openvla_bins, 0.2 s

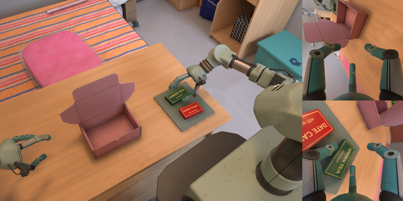R 117 -45 1142, -73 62 27, -63 -77 8, 82, tips 0 -50 147, 42 24 147, -42 25 147. L -371 147 848, 49 -14 86, 14 99 8, 68, tips 0 42 147, 36 -20 147, -37 -21 147. Base. Camera 943, 2 -60 -80

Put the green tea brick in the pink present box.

128 133 137 128 128 128 148 128 128 128 128 128 128 128 128 128 128 128 128 128 128 128 123 128 128 128 128 128 128 128 128 128 128 128 128
